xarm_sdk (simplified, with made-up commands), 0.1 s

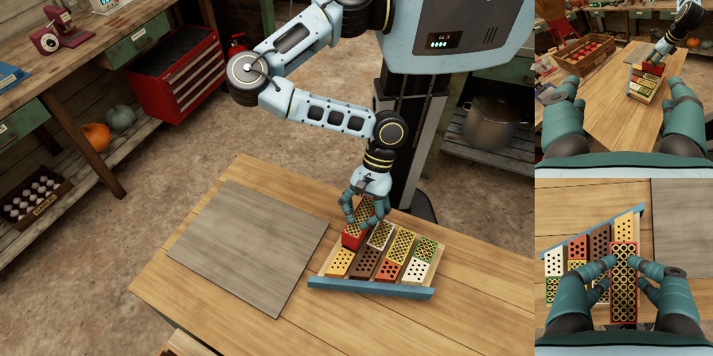R 399 -236 141, 41 -25 -88, -54 -84 0, 12, tips 19 -16 129, 19 12 127, -19 25 131, -19 -26 131. L 516 132 340, 8 -93 -36, -99 -4 -12, 112, tips 19 66 131, 19 -66 131, -19 -66 131, -19 66 131. Base. Camera 830 -352 824, -64 -11 -76, -3 99 -13
right.set_servo_cartesian([399.3, -236.4, 141.0, -179.7, -28.6, -32.6])
right.set_gripper_position(89)
right.move_thumb(18.6, -16.2, 128.6)
right.move_index(18.6, 11.7, 127.0)
right.move_middle(-18.6, 25.2, 130.8)
right.move_ring(-18.6, -25.8, 130.8)
left.set_servo_cartesian([515.9, 132.5, 340.4, -162.0, -67.9, -104.6])
left.set_gripper_position(850)
left.move_thumb(18.6, 66.1, 131.0)
left.move_index(18.6, -66.2, 131.0)
left.move_middle(-18.6, -66.2, 131.0)
left.move_ring(-18.6, 66.2, 131.0)
base.move(0.0, 0.0, 0.0)

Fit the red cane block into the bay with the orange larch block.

right.set_servo_cartesian([399.0, -236.9, 138.5, -179.7, -28.6, -32.6])
right.set_gripper_position(88)
right.move_thumb(18.6, -16.7, 127.9)
right.move_index(18.6, 11.3, 126.9)
right.move_middle(-18.6, 10.0, 126.0)
right.move_ring(-18.6, -10.6, 126.2)
left.set_servo_cartesian([515.9, 132.6, 340.4, -162.0, -67.9, -104.6])
